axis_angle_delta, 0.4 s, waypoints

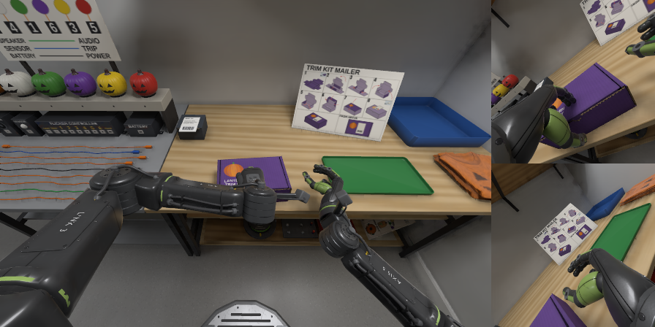R 495 -209 126, 86 47 -19, 48 -88 1, 30, tips 16 24 124, 24 70 125, 6 70 126, -10 40 66, -22 39 59. L 455 -27 85, 26 3 -97, -96 -9 -26, 66, tips 15 -7 124, 24 -87 125, 6 -89 126, -9 -41 66, -21 -39 59. Base. Head 0 46. Camera 102 -1 574, 69 1 -72, 1 -100 0

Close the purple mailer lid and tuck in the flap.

right position: 0.0 0.0 0.0; rotation: -0.44 -0.90 0.00 0.1; gripper: 3.0; thumb: 0.0 0.0 0.0; index: 0.0 0.0 0.0; middle: 0.0 0.1 0.0; ring: 0.0 0.0 0.0; little: 0.0 0.0 -0.1
left position: -0.1 0.0 -0.7; rotation: -0.36 0.92 0.15 0.2; gripper: 6.4; thumb: 0.0 0.0 0.0; index: 0.0 0.0 0.0; middle: 0.0 0.4 -0.1; ring: 0.0 0.0 0.0; little: 0.0 0.0 0.0
base: 0.0 0.0 0.0
head: -0.1 0.0
